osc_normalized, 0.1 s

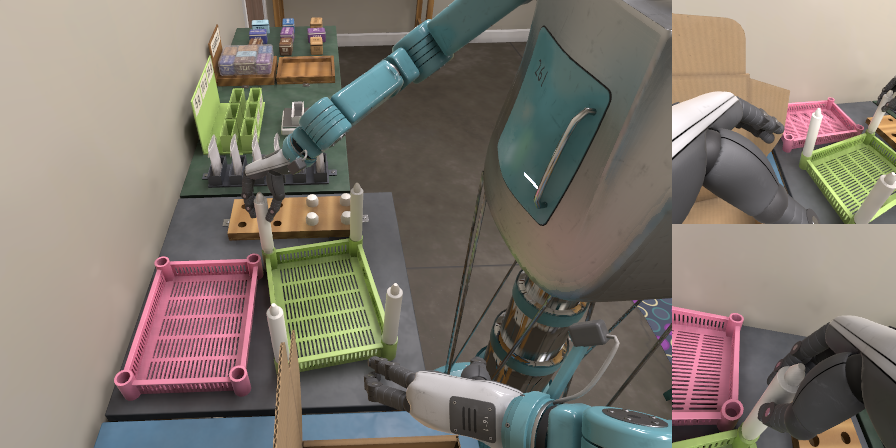R 527 -153 155, 15 25 -96, 87 -50 1, 16, tips 16 29 124, 22 60 126, 4 61 125. L 296 251 265, 1 -74 -67, -100 -1 -1, 96, tips 15 12 123, 21 -106 124, 4 -106 125. Base. Camera 402 525 742, -2 -74 -68, -100 4 -1

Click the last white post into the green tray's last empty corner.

[0.000, 0.001, -0.010, 0.000, 0.000, 0.000, 0.97, 0.007, 0.036, -0.019, -0.004, -0.024, -0.013, 0.004, -0.016, -0.008, 0.000, 0.000, 0.000, 0.000, 0.000, 0.000, -1.00, 0.000, 0.000, 0.000, 0.000, 0.000, 0.000, 0.000, 0.000, 0.000, 0.000, 0.000, 0.000]
